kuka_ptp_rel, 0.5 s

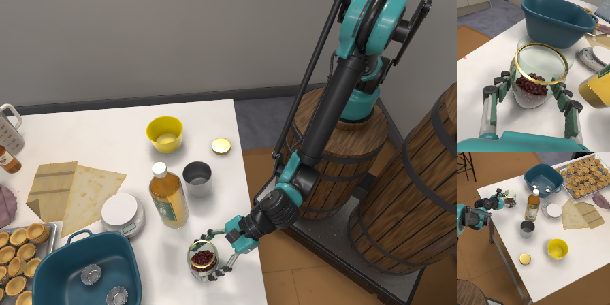R joints -95 42 149 -41 44 -130, 251 752 45, 38 76 -53, 89 -45 0, 76. Camera 47 892 864, 37 -46 -81, -78 -63 0

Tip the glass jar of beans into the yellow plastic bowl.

PTP_REL {A1 -0.04, A2 -0.61, A3 -0.47, A4 -0.06, A5 -0.06, A6 0.23}
GRIP(66.3)
